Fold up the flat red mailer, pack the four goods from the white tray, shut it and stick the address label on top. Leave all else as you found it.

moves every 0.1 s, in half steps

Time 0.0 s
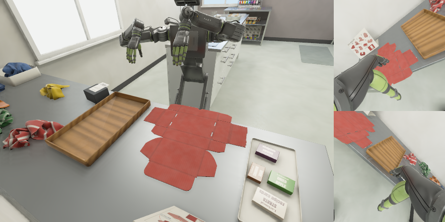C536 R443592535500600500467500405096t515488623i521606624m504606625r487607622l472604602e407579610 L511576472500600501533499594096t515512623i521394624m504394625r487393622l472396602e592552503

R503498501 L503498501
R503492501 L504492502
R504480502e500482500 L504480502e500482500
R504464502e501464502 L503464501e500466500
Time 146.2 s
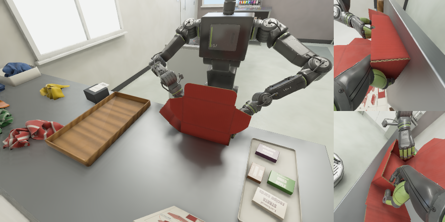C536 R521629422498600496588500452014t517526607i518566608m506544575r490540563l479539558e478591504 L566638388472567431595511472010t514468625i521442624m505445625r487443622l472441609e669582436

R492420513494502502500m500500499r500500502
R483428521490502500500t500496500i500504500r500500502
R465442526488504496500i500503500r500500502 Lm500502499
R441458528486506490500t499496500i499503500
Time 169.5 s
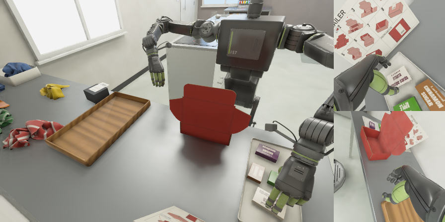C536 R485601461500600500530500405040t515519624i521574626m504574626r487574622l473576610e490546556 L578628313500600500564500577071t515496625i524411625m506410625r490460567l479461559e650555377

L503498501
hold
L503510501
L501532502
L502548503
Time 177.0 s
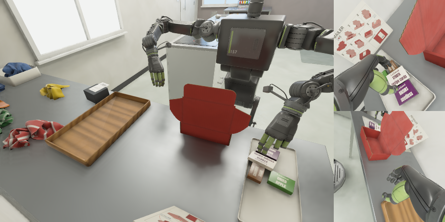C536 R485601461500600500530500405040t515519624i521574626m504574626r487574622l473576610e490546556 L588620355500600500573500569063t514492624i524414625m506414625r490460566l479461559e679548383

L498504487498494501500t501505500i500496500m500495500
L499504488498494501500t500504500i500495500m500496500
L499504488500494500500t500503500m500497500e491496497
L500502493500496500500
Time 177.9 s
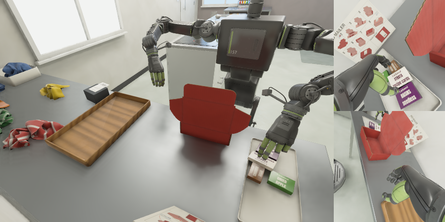C536 R485601461500600500530500405040t515519624i521574626m504574626r487574622l473576610e490546556 L588621352500600500573500569073t515497624i524409625m506409625r490460566l479461559e678548382

L513500508500534500500
L512500511500536500500t500502500i500498500m500498500
L513502508500536500500
L513500508500534500500t500502500i500498500m500498500
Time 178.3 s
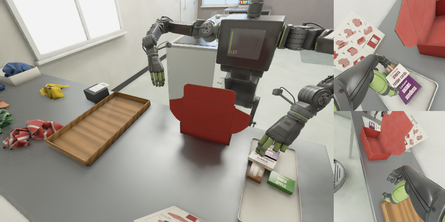C536 R485601461500600500530500405040t515519624i521574626m504574626r487574622l473576610e490546556 L590622354500600500588500547077t515499624i524407625m507407625r490460566l479461559e681547383

L511500509500536500500
L511500509500538500500t500502500i500498500m500498500e507500503
L511500509500538500500e503506501
L511500509500538500500t500502500i499498500m500498500e503514501
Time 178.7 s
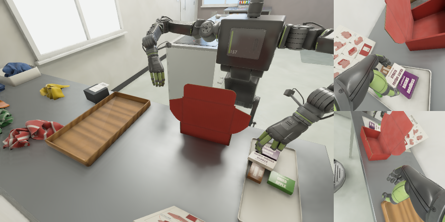C536 R485601461500600500530500405040t515519624i521574626m504574626r487574622l473576610e490546556 L592622356500600500598500521081t515501624i524405625m507405625r490460566l479461559e683548384

L511502509500538500500t500501500e500514500
L511502509500538500500t500501500i500498500m500498500
L510498510498538501500t500501500
L511500509500538500500t500502500i500498500m500498500
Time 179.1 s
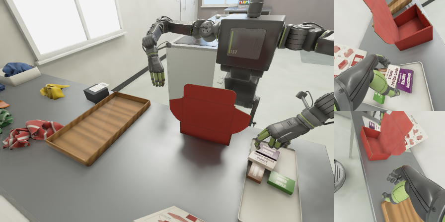C536 R485601461500600500530500405040t515519624i521574626m504574626r487574622l473576610e490546556 L594623358500600500600500492085t515503624i524403625m507403625r490460566l479461559e683551384

L511502509500538500500
L511502509500538500500m500498500
L511500509500536500500t500501500i500499500
L511500509500534500500t500501500i500499500m500498500
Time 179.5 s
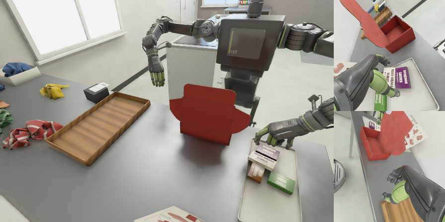C536 R485601461500600500530500405040t515519624i521574626m504574626r487574622l473576610e490546556 L596623359500600500594500465088t515505624i524402625m507401625r490460566l479461559e680554383

L511500509500536500500t500501500i500499500
L513500508500536500500t500502500i500498500e481504493
L513500508500534500500e481498493
L510500508500530500500i500499500
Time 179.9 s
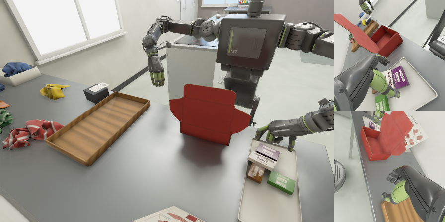C536 R485601461500600500530500405040t515519624i521574626m504574626r487574622l473576610e490545556 L599624361500600500581500441092t515507624i524399625m507400625r490460566l479461559e677555382

L506502506500518500500
hold
hold
L503498501
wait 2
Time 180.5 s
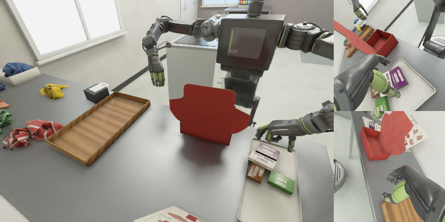C536 R485601461500600500530500405040t515519624i521574626m504574626r487574622l473576610e490545556 L599624362500600501576501434093t515507624i524399625m507400625r490460566l479461559e676556381

L500522500
L498544501
L498548501
L500542500
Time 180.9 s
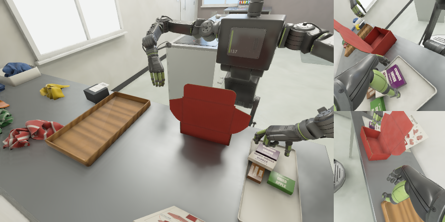C536 R485601461500600500530500405040t515519624i521574626m504574626r487574622l473576610e490545556 L599632362500600501576500435093t515507624i524399625m507400625r490460566l479461559e674559381

L501538502
L503532501
L503518501
hold
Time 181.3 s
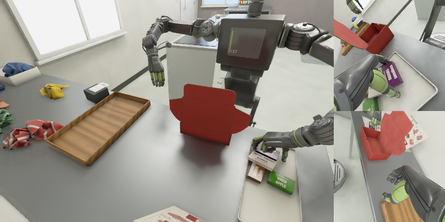C536 R485601461500600500530500405040t515519624i521574626m504574626r487574622l473576610e490545556 L599639362500600501576500435093t515507624i524399625m507400625r490460566l479461559e672563381

hold
L501498502t500494500i500506500m500505500
hold
Li500505500
Lt500496500i500505500m500505500
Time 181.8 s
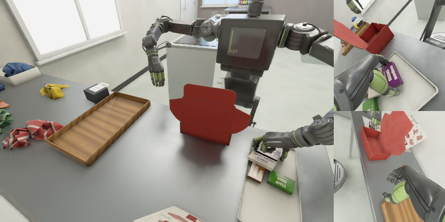C536 R485601461500600500530500405040t515519624i521574626m504574626r487574622l473576610e490545556 L599639362500600500576500435082t515501624i524405625m507405625r490460566l479461559e672563381

Lt500495500i500506500m500505500
Lt500495500m500505500
Lt500499500i500501500m500505500
Lt500497501i500502501m500501500
Lt500491501i500504501m500503500r500500498l500500499
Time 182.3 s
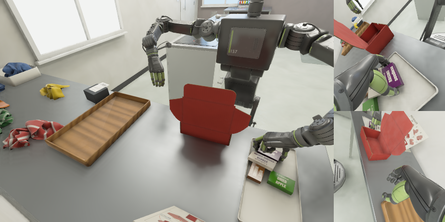C536 R485601461500600500530500405040t515519624i521574626m504574626r487574622l473576610e490545556 L599639362500600500576500435076t515500624i524409626m507409625r490460566l479461559e672563381

Lt501485501i500507501m500504500r500500497l500500497
L503494501t501485500i500507500m500506499l501500497
L503472501r500500497e507480500
L501446502r500500497l501499498
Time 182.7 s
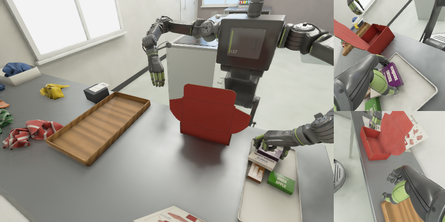C536 R485601461500600500530500405040t515519624i521574626m504574626r487574622l473576610e490545556 L599635362500600500576500435073t515497625i524410626m507409625r490460563l479461556e673561381

L502430503i499507500l500500498
L503426508500498500500r500500497l500500498
L500428517500496500500r500500497l500500498
L497436528500496500500e521466505
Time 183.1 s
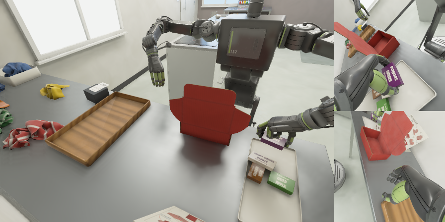C536 R485601461500600500530500405040t515519624i521574626m504574626r487574622l473576610e490545556 L598620364500600500577500436073t515497625i524410625m507409625r490460559l479460554e677555382

L494450548500494500500r500499497l500499498
L488464568500490500500
L484478583500488500500
L477486588500486500500r499499499l500499499
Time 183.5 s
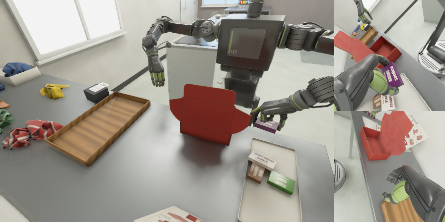C536 R485601461500600500530500405040t515519624i521574626m504574626r487574622l473576610e490546556 L595613380500600500582500442073t515497625i524410625m507409625r490459557l478459552e682550384

L466492581500486500500
L453494573500488500500e473486489
L436496563503488501500t500487500r500498499e446484481
L423496550503488501500e434484477
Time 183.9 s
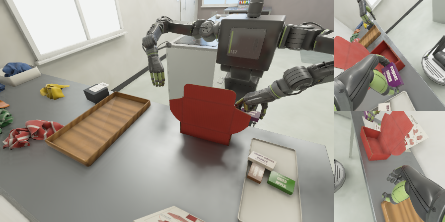C536 R485601461500600500530500405040t515519624i521574626m504574626r487574622l473576610e490546556 L582612394500600500587500450073t515497624i524410625m507409625r490457556l478458551e677547382

L417498544500488500500e418484478
L413498539498488501500e411482483
L413498539500488500500
L418494539501488502500
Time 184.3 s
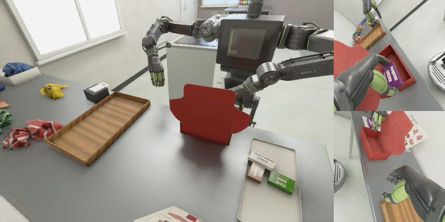C536 R485601461500600500530500405040t515519624i521574626m504574626r487574622l473576610e490546556 L562612403501600500591499458073t515497624i524410625m507409625r490457556l478458551e657544378

L451496524
L486498507
L504498499
hold
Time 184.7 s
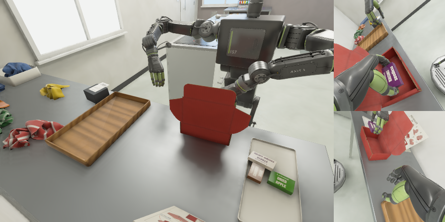C536 R485601461500600500530500405040t515519624i521574626m504574626r487574622l473576610e490546556 L558612405500600500592500460073t515497624i524410625m507409625r490457556l478458551e650543378

hold
hold
hold
R501498502
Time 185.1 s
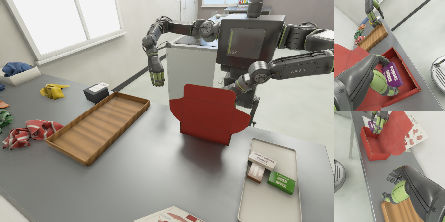C536 R485601461500600500530500405040t515519624i521574626m504574626r487574622l473576610e490546556 L558612405500600500592500460073t515497624i524410625m507409625r490457556l478458551e650543378

hold
hold
L485526488
L467556476
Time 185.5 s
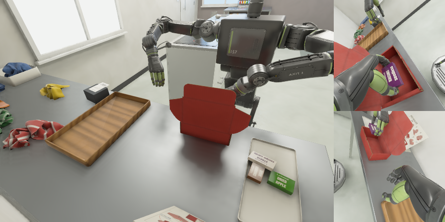C536 R485601461500600500530500405040t515519624i521574626m504574626r487574622l473576610e490546556 L555616403500600500592500460073t515497624i524410625m507409625r490457556l478458551e649545377

L469570480e461542500
L483570490e472536502
L495570496e482538502
L503564501e485536503
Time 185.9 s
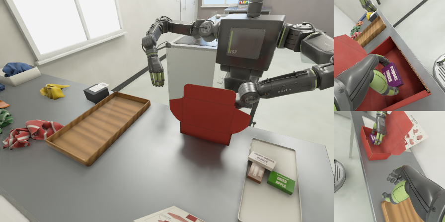C536 R485601461500600500530500405040t515519624i521574626m504574626r487574622l473576610e490545556 L551632401500600501592500460073t515497624i524410625m507409625r490457556l478458551e642554378

L503548501
L503536501t501490500i500505500m499504500
L503518501t500497500i500502500m500501500
Lt500501500i500499500m500499500
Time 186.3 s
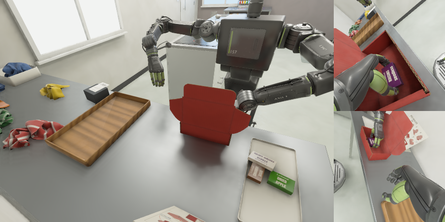C536 R485601461500600500530500405040t515519624i521574626m504574626r487574622l473576610e490546556 L552639401500600500592500460075t515499624i524409625m507409625r490457556l478458551e640559378

L503498501t500503500i500497500m500497500
Lt500505500i500495500m500495500
Lt500505500i500494500m500494500r500502503l500501502
Lt500503500i500496500m500496500r500501503l501502505
Lr500502507l500501504
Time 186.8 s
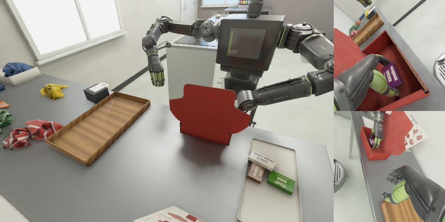C536 R485601461500600500530500405040t515519624i521574626m504574626r487574622l473576610e490546556 L552639401500600500592500460087t515504624i524403625m507403625r490458558l478460553e641559378

L503492501t500499500r500501503
L503462501r500500502l500500502
L504430502r500500502
L508416504r500500503e514450495
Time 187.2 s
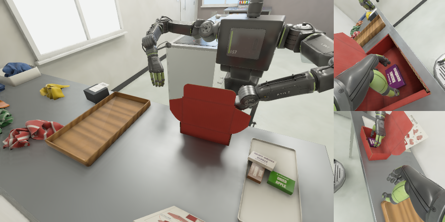C536 R485601461500600500530500405040t515519624i521574626m504574626r487574622l473576610e490546556 L552631401500600500592500460086t515503624i524403625m506403625r490459562l478460557e642555378

L516416509i500501500m500501500r500500502l500500502
L529424511500496500500r500500502
L544438511500490500500t500499500
L558458504500482500500l501500501
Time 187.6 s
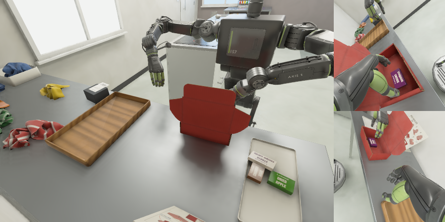C536 R485601461500600500530500405040t515519624i521574626m504574626r487574622l473576610e490545556 L557615403500600500593500463085t515503624i524404625m506403625r490459565l478460558e650544377

L569474499502476499500t500498500i500501500m500501500r500501501l501501501e569468506
L576488492500470500500t500499500e573476511
L578496486500468500500t500498500
L578498486500466500500t501500500m500501500
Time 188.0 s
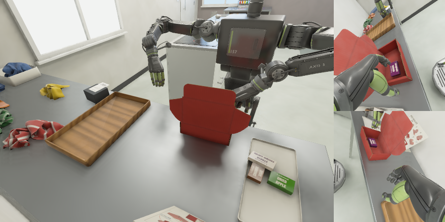C536 R485601461500600500530500405040t515519624i521574626m504574626r487574622l473576610e490545556 L573612401499600500599501484082t515501624i524405625m506404625r490460566l479461559e667540380

L576498484502464499500t501500500i500501500
L574498481502464499500t500501500
L568500476500466500500t499500500m500501500
L550500464500466500500
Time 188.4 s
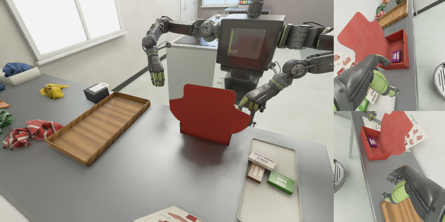C536 R485601461500600500530500405040t515519624i521574626m504574626r487574622l473576610e490546556 L589612397499600500599501512081t515501624i524405625m506405625r490460566l479461559e686543386

L533500449499464498500t500498500i500501500
L512498432499464498500t500499500m500501500e508496504
L497498420500466500500t500498500
L488498414500466500500i500501500m500501500
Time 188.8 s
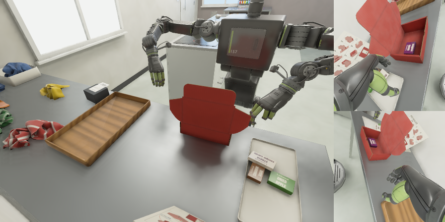C536 R485601461500600500530500405040t515519624i521574626m504574626r487574622l473576610e490546556 L593612382500600500593500538079t515500624i524406625m506406625r490460566l479461559e690544388

L487498412500464500500t500498500
L487496412500464500500t500499500m500501500
L487500417500466500500t500498500i500501500e463492484
L488510426497472499500t500501500m500501500
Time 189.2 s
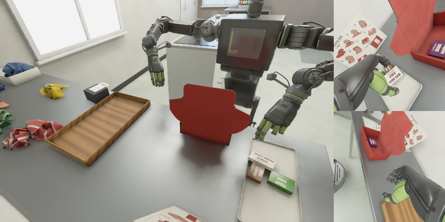C536 R485601461500600500530500405040t515519624i521574626m504574626r487574622l473576610e490546556 L590612363500600501579499562077t515498624i524407625m506407625r490460566l479461559e683543385

L490522439497476499500t500500501i500501500m500501500
L494540458498482501500t500501500m500501500
L499552477498490501500t500499500
L502536492
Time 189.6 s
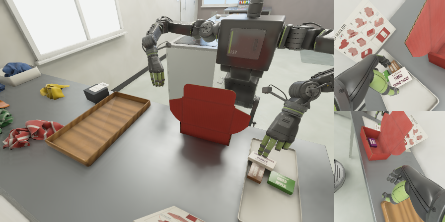C536 R485601461500600500530500405040t515519624i521574626m504574626r487574622l473576610e490546556 L588621353500600500570500572076t515498625i523408625m506408625r490460566l479461559e677547382

hold
hold
L502498503
L503502501498500501500t500499500i500501500m500501500
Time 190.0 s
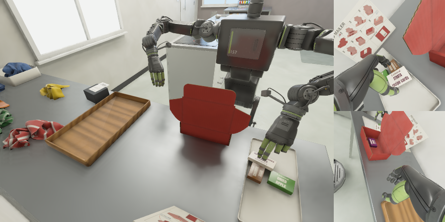C536 R485601461500600500530500405040t515519624i521574626m504574626r487574622l473576610e490546556 L588622353500600500570500572075t515498624i523408625m506408625r490460566l479461559e677548382

L506514501491500511500t501500500
L507524503480500521500t500499500
L506530506476500526500i500501500m500501500
L506530506478500525500
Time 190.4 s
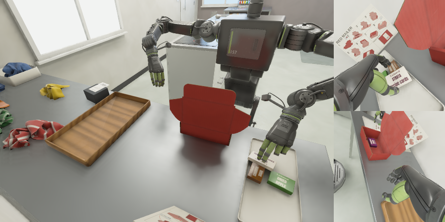C536 R485601461500600500530500405040t515519624i521574626m504574626r487574622l473576610e490546556 L588627352488598488569517571074t515497624i523409625m506409625r490460566l479461559e682555384

L501532502484500516500
L495532496
L494530494497502502500e488512496
L495526496e488510496
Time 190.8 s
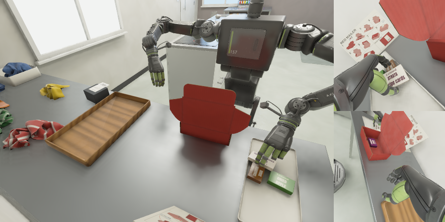C536 R485601461500600500530500405040t515519624i521574626m504574626r487574622l473576610e490546556 L587635352481596481567527569073t515497624i523409625m506409625r490460566l479461559e682562385

L499512498
L503502501
L503500501
Lt500495500i500506500m500505500
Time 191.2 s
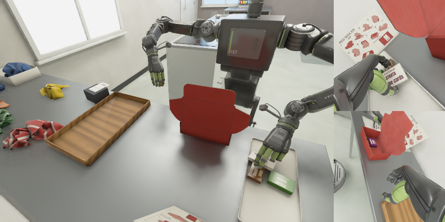C536 R485601461500600500530500405040t515519624i521574626m504574626r487574622l473576610e490546556 L587637351481596480568527568072t515496624i523409625m506409625r490460566l479461559e682563384

hold
Lm500505500
Lt500496500i500505500m500505500
Lt500496500i500505500m500505500
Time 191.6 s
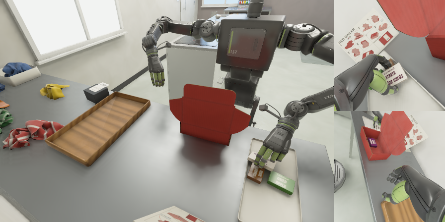C536 R485601461500600500530500405040t515519624i521574626m504574626r487574622l473576610e490546556 L587637351481596480568527568062t515492624i523416625m506415625r490460566l479461559e682563384

Lt500496500i500505500m500505500
Lt500496500i500505500m500505500
Lt500501500i501500500m500505500
Lt500499500m500500501
Lt500493500i500502500m500501500
